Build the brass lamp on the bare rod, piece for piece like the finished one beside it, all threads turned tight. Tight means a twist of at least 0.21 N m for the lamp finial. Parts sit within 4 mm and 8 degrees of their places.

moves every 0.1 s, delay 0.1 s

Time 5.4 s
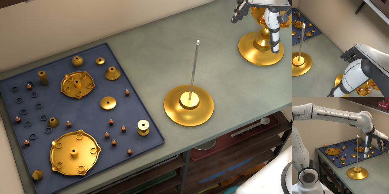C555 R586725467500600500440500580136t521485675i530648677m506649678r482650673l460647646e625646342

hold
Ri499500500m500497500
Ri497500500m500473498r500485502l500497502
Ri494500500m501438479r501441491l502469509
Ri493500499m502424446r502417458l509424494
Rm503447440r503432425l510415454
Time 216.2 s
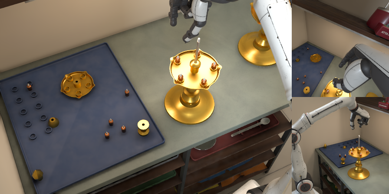C555 R522696444473596489455498589027t521533677i521601679m509561605r486557594l470556584e592685340

R468479484500509501500
R473491483500507501500
R479505483500507501500
R484518484500507501500
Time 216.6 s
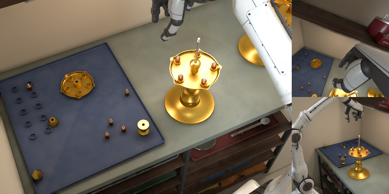C555 R510691437472596492468498595027t521533677i521601679m509561605r486557594l470556584e594686340

R489531484500508501500
R493542484500510500500
R498548484500511500500
R500550485500511500500
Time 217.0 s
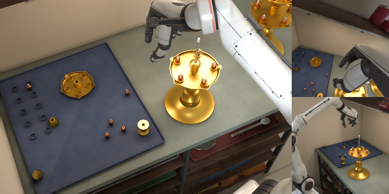C555 R506709431471596497482498598027t521533677i521601679m509561605r486557594l470556584e604687332

R501550486500511500500
R501551487500512500500
R500550487499512500500
R500550487499511500500
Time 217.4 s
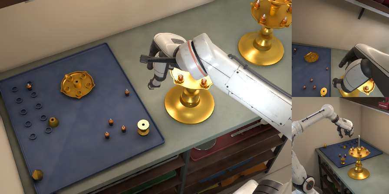C555 R506731425470595502500497600027t521533677i521601679m509561605r486557594l470556584e612690330

R500550487499511500500
R501551486500512500500
R500550487500512500500
R500549487499511499500
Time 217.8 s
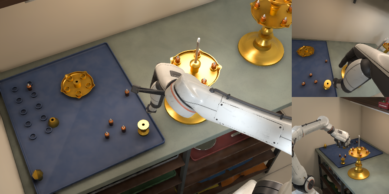C555 R506753419471595508518497598027t521533677i521601679m509561605r486557594l470556584e616690333

R500547488499510499500
R500542490499509500500
R498535493499507500500
R496524497
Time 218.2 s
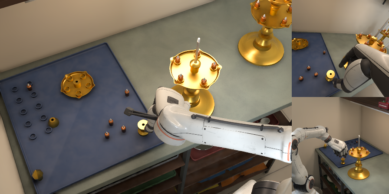C555 R506772415472595512531497595027t521533677i521601679m509561605r486557594l470556584e612688338

R497512500499501500500
hold
R501499500
hold
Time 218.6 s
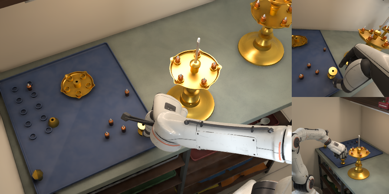C555 R505775415473595511532498595027t521533677i521601679m509561605r486557594l470556584e610688339

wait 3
R500500501
hold
hold
R501499501
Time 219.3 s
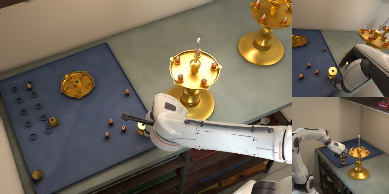C555 R505775415473596511532498595027t521533677i521601679m509561605r486557594l470556584e609688339

hold
R498502502
R492507506
R489514508
R491521506
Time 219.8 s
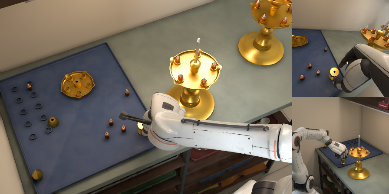C555 R502779417473596511532498595027t521533677i521601679m509561605r486557594l470556584e605687341

R494523504
R496520502
R498514501
hold
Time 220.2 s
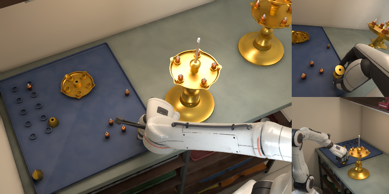C555 R500788418473596511532498595027t521533677i521601679m509561605r486557594l470556584e599686343

hold
R501499500
R501500500500501500500t500505500i500493499
hold
